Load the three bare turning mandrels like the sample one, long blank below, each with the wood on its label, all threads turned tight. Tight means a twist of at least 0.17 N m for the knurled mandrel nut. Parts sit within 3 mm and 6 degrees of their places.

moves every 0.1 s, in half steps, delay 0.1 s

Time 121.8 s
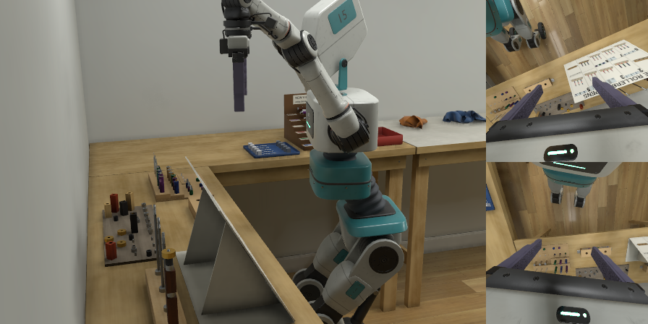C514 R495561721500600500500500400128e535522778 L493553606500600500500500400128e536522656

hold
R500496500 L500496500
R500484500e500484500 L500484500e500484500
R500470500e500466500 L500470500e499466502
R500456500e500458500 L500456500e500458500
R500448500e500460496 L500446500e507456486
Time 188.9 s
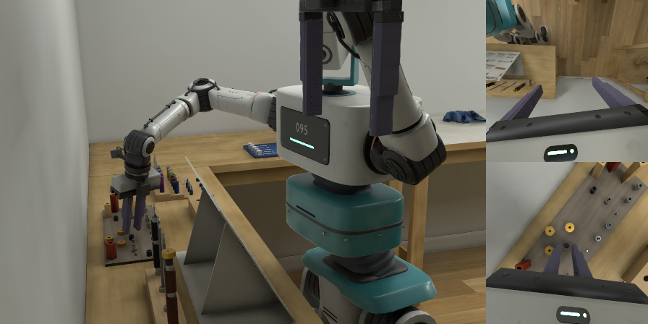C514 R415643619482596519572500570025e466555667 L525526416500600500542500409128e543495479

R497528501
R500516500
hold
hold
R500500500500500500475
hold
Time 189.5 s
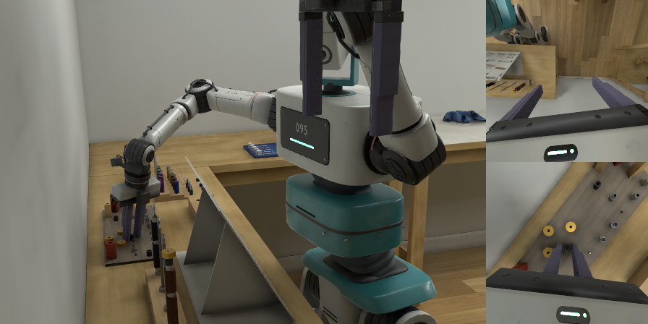C514 R415647619481596519572500570025e465555666 L525526416500600500542500409128e543495479

hold
hold
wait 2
R500496500
R500484500
R502468496
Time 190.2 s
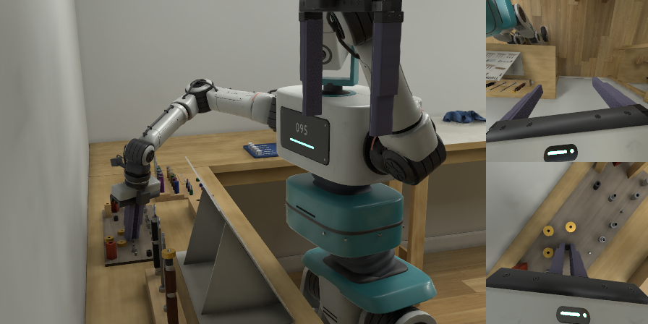C514 R415646619481596519572500570013e465555666 L525526416500600500542500409128e543495479

R508446484500492500500
R515428465502484501500
R527426446503476499500
R533432434501468498500
R534436428501466498500e488468480
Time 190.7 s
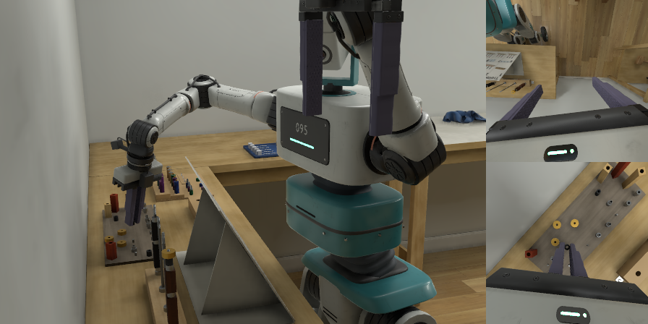C514 R419630610479596517561500579013e465550665 L525526416500600500542500409128e543495479

R534434428500466500500e486466475
R534434428500466500500e484468470
R534436428499466497500e485464468
R534436428499466497500
R534436428500466500500
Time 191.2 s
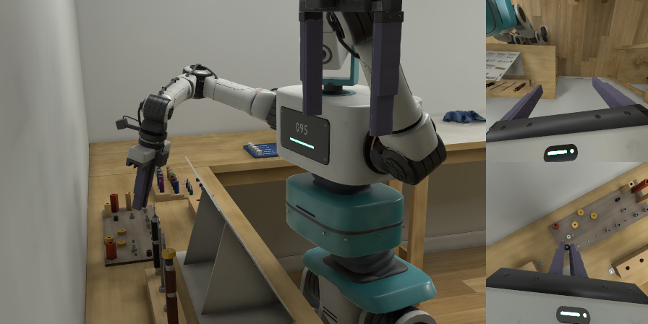C514 R428612590475596509532500595013e461541657 L525526416500600500542500409128e542495479

R538438425500466500500
R539444423498464499500
R539454419498464499500e489464447
R539464414498464499500e490462436
R541476411500464500500
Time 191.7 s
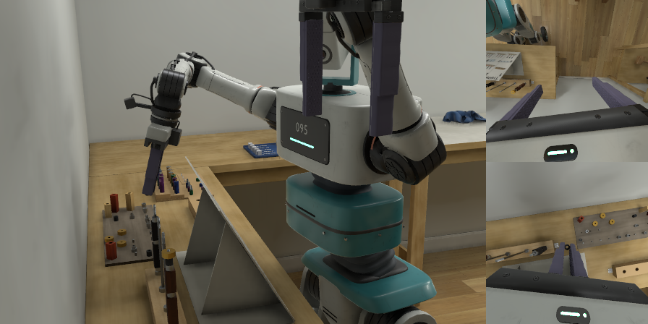C514 R439597569473596500499500600013e457530642 L525526416500600500542500409128e543495479

R540490417500466500500
R532498438498476499500
R520502461498486499500
R509502482498492499500
hold
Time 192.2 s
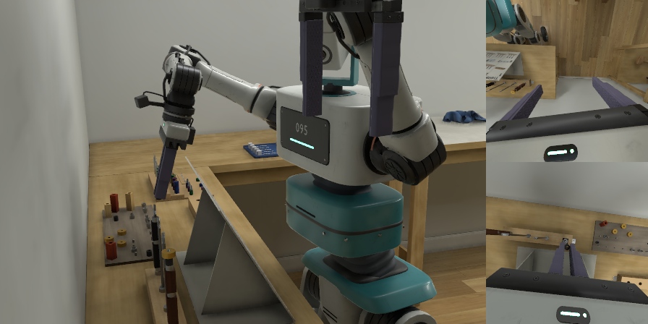C514 R447595552474596494476499597013e454528631 L525526416500600500542500409128e543495479

hold
hold
hold
R488504496
R480508495
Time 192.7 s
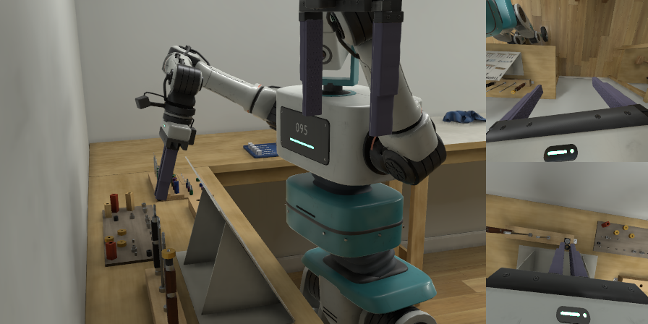C514 R446595552474596493475500597013e454529631 L525526416500600500542500409128e543495479

R484512496
R491518500
R496528500e498504499
R498536499
R500532500
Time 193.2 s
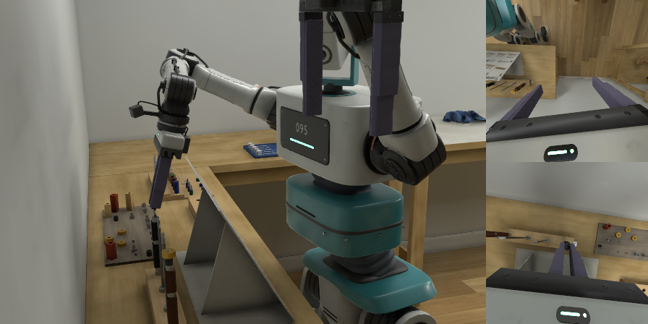C514 R444601551474596493475500597013e453531630 L525526416500600500542500409128e543495479

R500524500
R500512500
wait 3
R500500500500500500511
hold
hold
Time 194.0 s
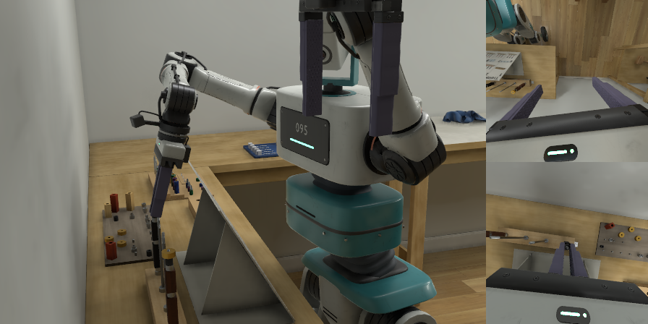C514 R444604551474596493475500597013e453532630 L525526416500600500542500409128e543495479

hold
hold
hold
R508498502
R524494505
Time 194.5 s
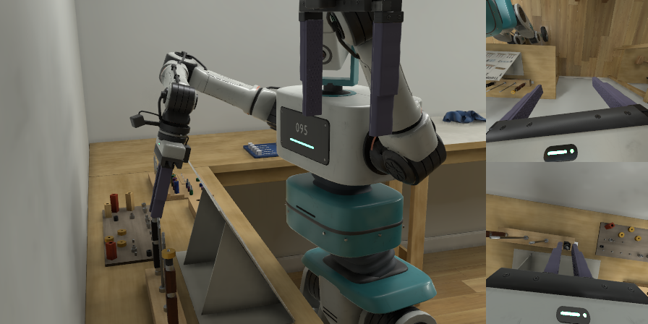C514 R445604551474596493475500597024e453532630 L525526416500600500542500409128e543495479

R533496519501506498500
R531504540502516496500
R509518558501526494503
R472536569500534491500e507524553
R445546573501540489504e507532557
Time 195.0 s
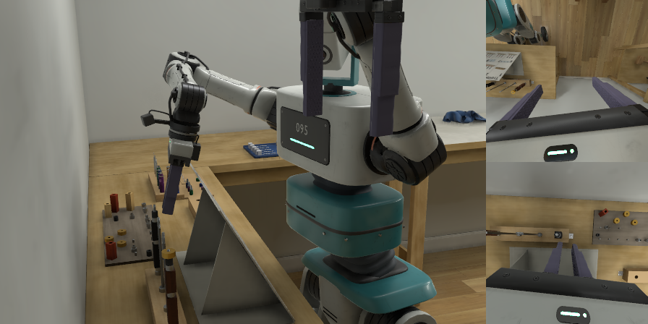C514 R447608563478597498493500600025e454534639 L525526416500600500542500409128e543495479

R438548574501542489500e510534556
R440548575499542488500
R440548575498540490500
R440548575498540490503
R438546574498542490500
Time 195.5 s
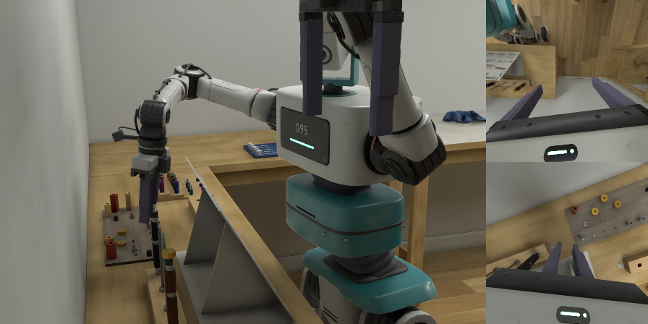C514 R431621584489599503532500595031e458545653 L525526416500600500542500409128e543495479

R438546574497542492500e513526531
R441548573495540493500e516520530
R441548573495540493504
R442548571495540493500
R454544555496532496500
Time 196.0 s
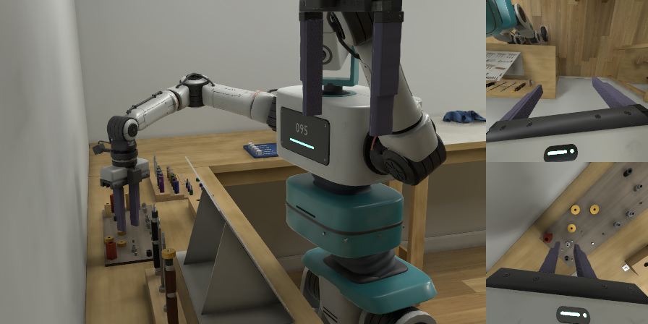C514 R414634604499600501566500575035e461552660 L525526416500600500542500409128e543495479

R476540530498516499500
R490528511500506500500
R496512503
hold
hold
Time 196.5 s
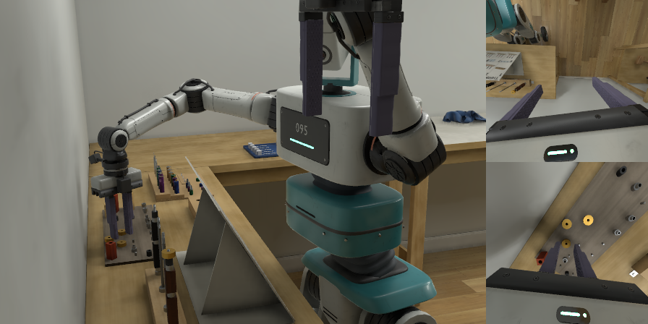C514 R411640608500600500572500570035e461554661 L525526416500600500542500409128e543495479

hold
R498514499
R496528500
R496534500
R498530499499500502465
R500518500
